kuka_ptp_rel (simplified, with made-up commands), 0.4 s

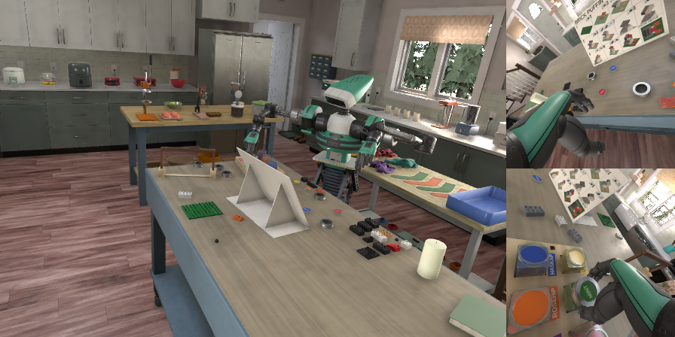R joints 78 97 -75 119 84 -54 13, 434 -382 99, -1 0 -100, 98 20 -1, 51, tips 14 14 124, 24 80 125, 6 79 125, -10 42 57, -21 41 52. L joints 94 79 -73 126 75 -80 47, 441 271 193, -1 0 -100, -100 0 1, 65, tips 15 -7 124, 24 -86 126, 6 -87 125, -10 -41 66, -21 -39 60. Torso joints 326. Base. Camera 2204 705 770, -80 -49 -34, -54 84 8

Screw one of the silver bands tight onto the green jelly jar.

R: PTP_REL {A1 -1.90, A2 -8.36, A3 2.69, A4 5.97, A5 -24.28, A6 -25.85, A7 53.32}
R: GRIP(35.9)
R: SET_thumb({thumb_x -0.7, thumb_y -5.5, thumb_z 2.8})
R: SET_index({index_x 1.0, index_y 3.5, index_z 1.0})
R: SET_middle({middle_x 0.2, middle_y 3.5, middle_z 0.8})
L: PTP_REL {A1 -0.04, A2 0.02, A3 -0.03, A4 -0.02, A5 -0.03, A6 0.06, A7 -0.02}
L: GRIP(65.3)
